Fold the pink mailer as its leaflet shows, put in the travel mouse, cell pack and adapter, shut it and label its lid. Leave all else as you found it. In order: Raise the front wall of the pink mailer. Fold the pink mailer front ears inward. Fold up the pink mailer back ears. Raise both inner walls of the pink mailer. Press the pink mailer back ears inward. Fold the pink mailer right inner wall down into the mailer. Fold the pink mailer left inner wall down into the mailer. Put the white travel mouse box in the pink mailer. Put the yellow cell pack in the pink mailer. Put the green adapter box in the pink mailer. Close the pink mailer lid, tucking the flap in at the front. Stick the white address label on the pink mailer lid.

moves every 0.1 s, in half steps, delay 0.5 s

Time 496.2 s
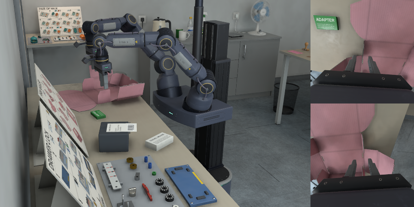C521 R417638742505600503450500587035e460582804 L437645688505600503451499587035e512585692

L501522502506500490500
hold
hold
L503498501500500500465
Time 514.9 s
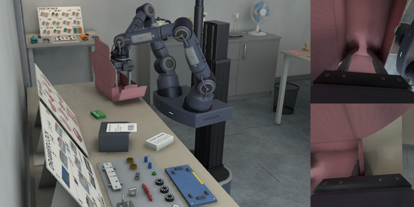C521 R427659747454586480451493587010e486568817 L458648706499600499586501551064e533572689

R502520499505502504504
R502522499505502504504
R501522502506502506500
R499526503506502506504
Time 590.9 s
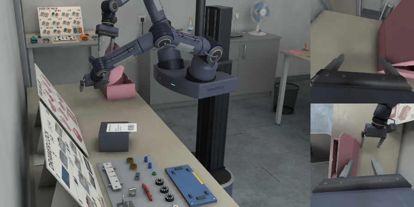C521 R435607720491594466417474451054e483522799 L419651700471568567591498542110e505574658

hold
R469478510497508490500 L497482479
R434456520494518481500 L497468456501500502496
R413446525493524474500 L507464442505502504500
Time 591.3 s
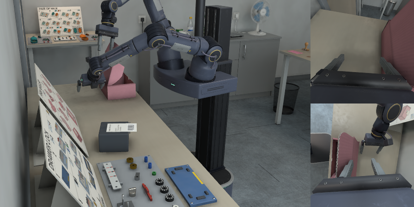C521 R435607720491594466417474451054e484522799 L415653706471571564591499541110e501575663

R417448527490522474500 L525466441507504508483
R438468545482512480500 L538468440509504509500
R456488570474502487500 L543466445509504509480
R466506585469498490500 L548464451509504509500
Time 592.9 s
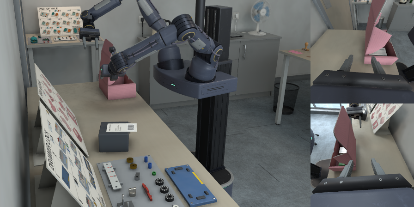C521 R413614760519558421406487467055e466537818 L445630689465551579593510534056e533561641

R520512491
R506502499
hold
hold
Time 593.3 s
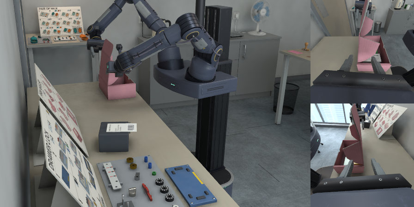C521 R423626761524546414406487467055e463542822 L448628697465546582594512533056e535561640

hold
R512498475 L497500524498498501500
R520500453499498503495 L492500548497498504494
R528500439 L486498562
R529500441499500503460 L484498563501500502460
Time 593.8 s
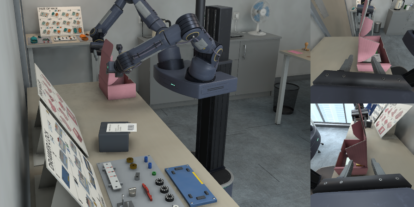C521 R425628760524546415406488467055e463542822 L448628696465546582594512533056e535561640

R526498447500500500460 L487498555500500500460
R520498457500500500460 L490498544500500500460
R510498469500500500490 L489498529
R498498480500500500492 L487498514
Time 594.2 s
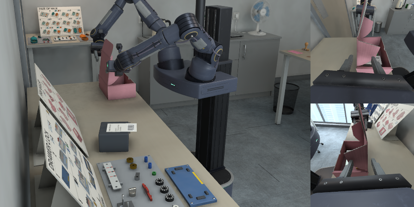C521 R428628754524546415407486466055e463541821 L446628703464547581593514533056e534561641

R488496486500500500492 L481498503
R483494486500500500495 L477496496
R486496492500502500481 L484496495
hold
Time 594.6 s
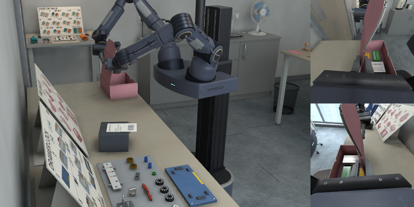C521 R432628744524546415407486466015e462540818 L443628712464547581593514533008e529561643

R500498500
hold
hold
hold
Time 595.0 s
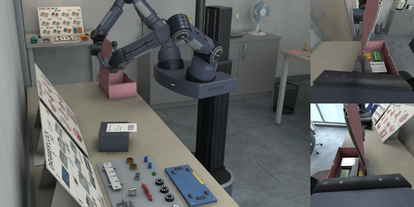C521 R429627741525547415407487466011e461541817 L439627713465547581594514533007e525562645

hold
hold
R498498501
hold
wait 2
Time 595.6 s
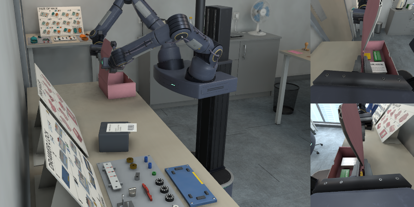C521 R429627741525547415407487465010e460542817 L439627713465547581594513533007e525562645

R500498500499502503540
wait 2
R501498502500504500500
L503498501
hold
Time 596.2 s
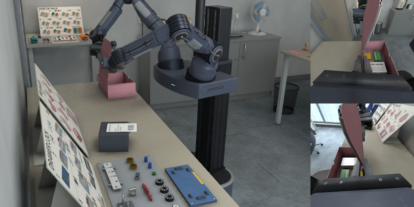C521 R429627741525547415407487465010e460542817 L439627713465547581593514533007e525562645

hold
hold
R505498502
R509500509
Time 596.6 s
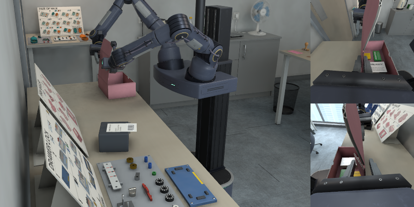C521 R428627741524547415407486466050e461541817 L439627713464547581593513534007e526562645

R513500516501498497500
R513502520
R506500531
R491500550
R477498567
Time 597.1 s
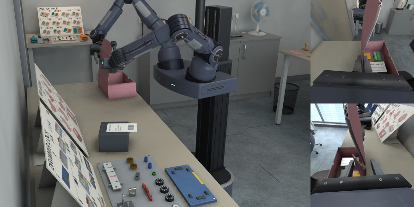C521 R429627742524547415407486466050e461541817 L439627713464547581593513534007e526562645

R472500574
R468488566503498501500
R455472555508500502500
R445450533511502503500
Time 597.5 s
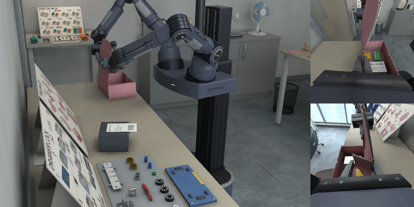C521 R430628747525547415407488465050e462541818 L439627713464547581593513534007e526562645

R445436503514502504500
R451428477514500504500
R457424460514500504500
R474428448512502505503
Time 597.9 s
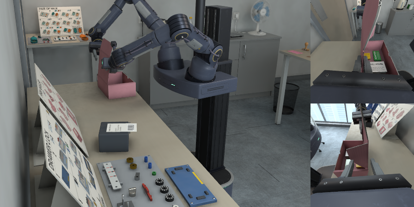C521 R423626761526548416407488465050e462542822 L439627713464547581593513534007e526562645

R491432439513502507500
R512442430512502505500
R527450424514502504500
R536460421514502504500
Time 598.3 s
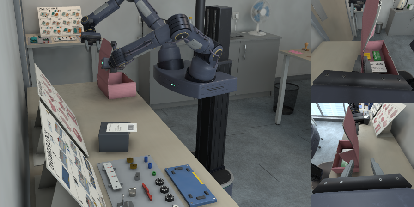C521 R412614761524556421407489464050e464539819 L439627713464547581593513534007e526562645

R542466422514502504500
R547480424512502505500
R553492423512502505500
R558502443514502508500
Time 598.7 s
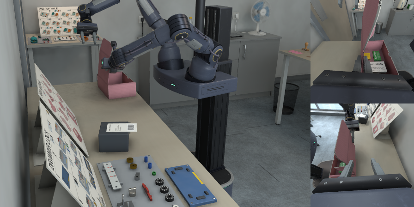C521 R411601748521564426407489465053e468534814 L439627713464547581593513534007e526562645

R558508482514502513500
R551510511516502516500
R539510517515504519500
R535512513518504520500
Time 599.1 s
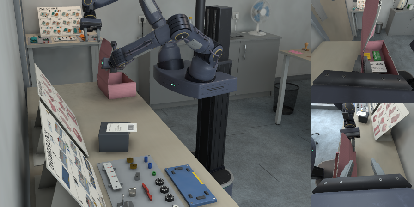C521 R419596732518571432407490465053e473529809 L439627713464547581593513534007e526562645

R532518512520504519500
R529524511520504516500
R526530511519504514500
R521534509521506514500
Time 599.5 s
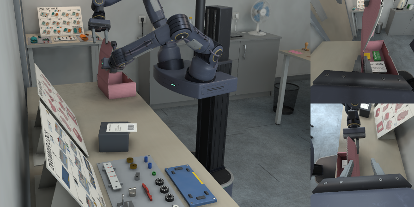C521 R430597728508580441408483466053e484524809 L439627713464547581593514533007e526562645

R515536507523506513500
R510532506522506511500
R506528503520504507500
R504520503514504504500
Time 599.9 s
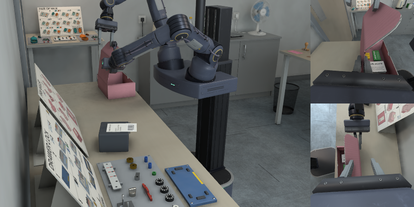C521 R435601730497587450409477466052e489522811 L439628713465547581594515532007e525562645

R504512503508502502500
hold
hold
hold
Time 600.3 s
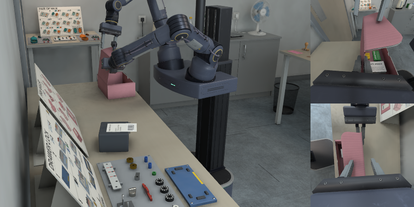C521 R437607731486593465410474466052e490521809 L439628713465547581593514532007e525562645

R509512504505500502500
R513516507510502501500 L500496500502498499540
R512514505510502501500 L499496498502498499540
R506508503504500500500 L499496498502498499540
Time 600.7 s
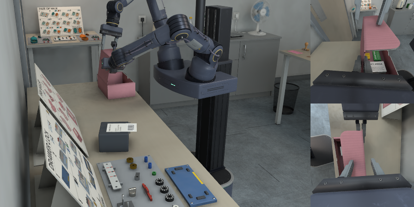C521 R437608731485594468410474466052e489521808 L439628713465547581593514533007e525562645

R504504503 L502496499501498497539
hold
hold
L502500504
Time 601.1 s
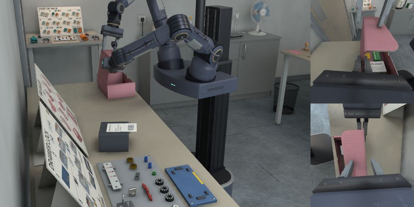C521 R439610731483595473410474465053e489521807 L439628713465547581593515533011e525562645

L510502506499498503500
L518504508498496505500
L523504505498496505500
L523502501498496505500
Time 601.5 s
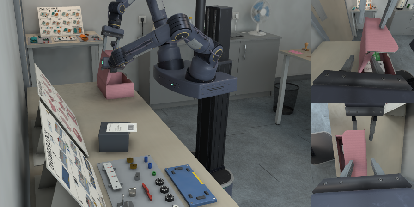C521 R439610732483595473410474465053e489521807 L439627712464547581593513533050e526562645

L523500480e524492489
L525500459
L526500443
L524500439
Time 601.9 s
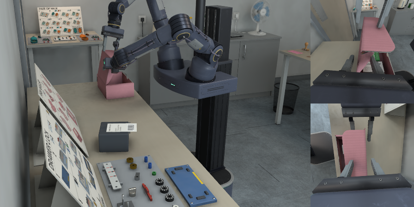C521 R439610732484595473410474465053e489521807 L441628713462546580592516535050e527562644

L513504429495502496500
L500510420493504492500
L468520429490504490500
L437530448490504490513
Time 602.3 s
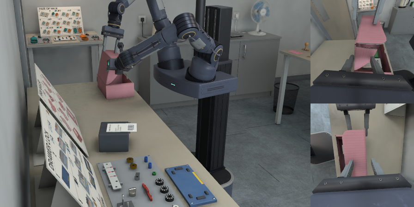C521 R439610732484595473410474465053e489521806 L446628708460546579592517536050e532561642

L416536471490504490500
L410540485492502489527
L415542515492502489500
L425542541490502490538
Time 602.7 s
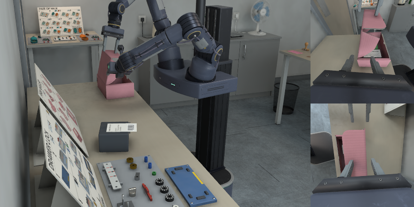C521 R439610732483595473410474465053e489521806 L446630691464551578593515534050e535561640

L437542569490502490500
L448538581490502490523
L459536587491502491500
L464534588491502491505
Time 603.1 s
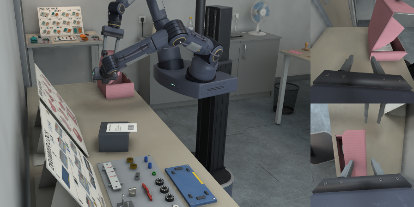C521 R439610732484595473410474465053e489521806 L431637687469557576595510531061e522568644

L467534589491502491500
L470530578491502491500
L480520554
L490508524
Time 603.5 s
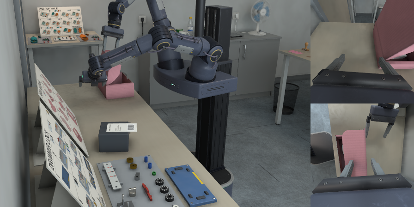C521 R439610732484595473410474465053e489521806 L417647702476565572596504528105e503577659

hold
L503498501500500500500
hold
hold
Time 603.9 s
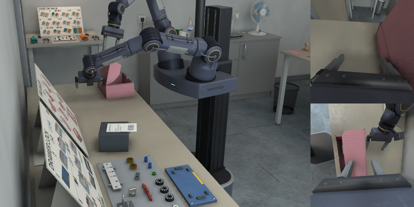C521 R439610732484595473410474465053e489521806 L411653718482570569597500526110e494581672

R507504505505504502500 L506508503
R511508508509508504500 L511518508500502500500
R516516509515508506500 L516524512500504500500
R516522509518506508500 L515520510
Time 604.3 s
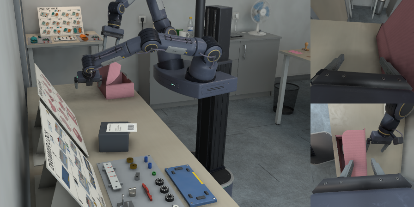C521 R439610732484595473410474465053e489521807 L410653719481570568596500526110e494582672

R522530511519506510500 L510512506500502500500
R529536511519506510500 L506506503
R535540513522508511500
R534542511524508514497
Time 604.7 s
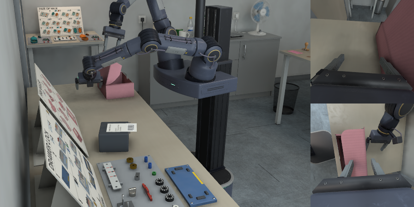C521 R440611732481595477409474467053e489521806 L412656720482571569597500525110e494582672

R532550512522508515500e497500440
R528556510516508516495
R523556508510506518500
R517552507502504517500
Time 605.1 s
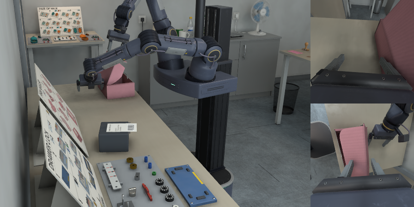C521 R445617735474596491410473467053e489520802 L413658721483570569597499524109e493583672

R512544505497502520500
R509530504494502522500
R505516502495500516500
hold
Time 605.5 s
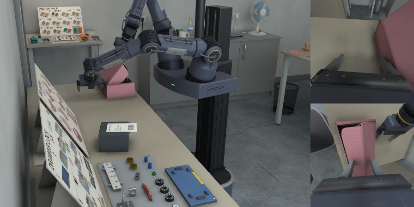C521 R451627737464593506411468467048e488520792 L413658721483570569597499524109e493584672

hold
hold
R501510502495502512497
R504518503492502523500
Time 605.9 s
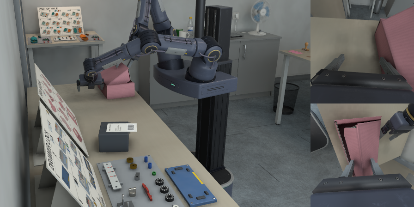C521 R454634738452588504416456469048e489521783 L413658721483570569597499524109e493584672

R506522503493500524500
R505520502495500516503
R506516503502500499503
R508512502507500483506
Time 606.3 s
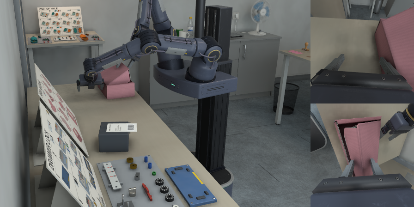C521 R454635738449586503417453470049e490521781 L413658721483571569597499524109e493584672

R509510504508498468500
R509512504504498461500
R509512504503496460500
R509512504501496461500
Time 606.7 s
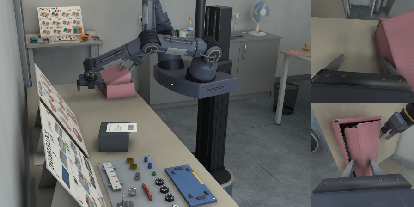C521 R456640738441581501422444471047e492522773 L413658721483570569597499524109e493584672

R508512502501496461500
R506512503499498462500
R505512502499498464500
R505512502496498468500
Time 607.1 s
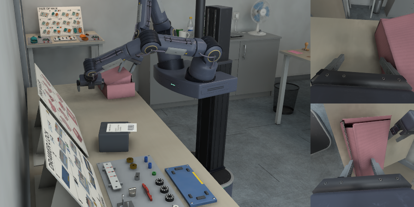C521 R457641739459591503413462469052e488522778 L413658721483571569597499524110e493583672

R503510501497498474500
R503508501498500483500
R503510501500500488500
R503510501
